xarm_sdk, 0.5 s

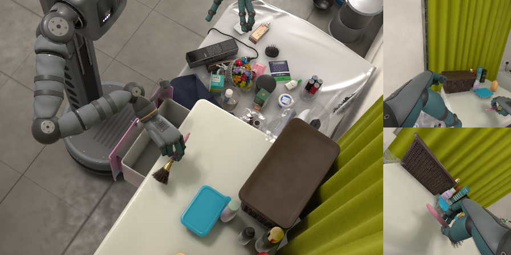R 493 -242 1064, 40 -27 -88, 89 -13 44, 8, tips 14 35 124, 24 58 125, 6 58 125, -10 43 56, -22 42 51. L 444 100 1284, 24 -71 -66, -94 -2 -33, 96, tips 15 12 123, 21 -106 124, 4 -106 125, -13 -107 122, -28 -104 102. Camera 707 -699 2468, -14 36 -92, 85 51 7
right.set_servo_cartesian([493.1, -242.0, 1064.0, 153.4, 10.9, 76.4])
right.set_gripper_position(72)
right.move_thumb(14.2, 34.5, 124.0)
right.move_index(23.8, 57.8, 125.4)
right.move_middle(6.3, 57.5, 125.2)
right.move_ring(-10.5, 43.0, 56.2)
right.move_little(-22.2, 42.1, 50.9)
left.set_servo_cartesian([443.9, 100.0, 1284.3, -153.0, -42.5, -108.0])
left.set_gripper_position(850)
left.move_thumb(15.0, 12.0, 123.1)
left.move_index(21.1, -105.6, 124.2)
left.move_middle(4.0, -106.2, 125.3)
left.move_ring(-12.6, -106.9, 121.5)
left.move_little(-28.1, -104.4, 102.2)

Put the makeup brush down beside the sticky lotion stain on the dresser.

right.set_servo_cartesian([515.7, -335.0, 1030.9, 167.8, 27.1, 82.4])
right.set_gripper_position(0)
right.move_thumb(15.0, 49.2, 119.1)
right.move_index(22.5, 51.0, 123.1)
right.move_middle(6.1, 50.8, 122.4)
right.move_ring(-10.7, 43.2, 56.1)
right.move_little(-21.7, 41.7, 51.2)
left.set_servo_cartesian([443.9, 99.9, 1284.3, -153.0, -42.5, -108.1])
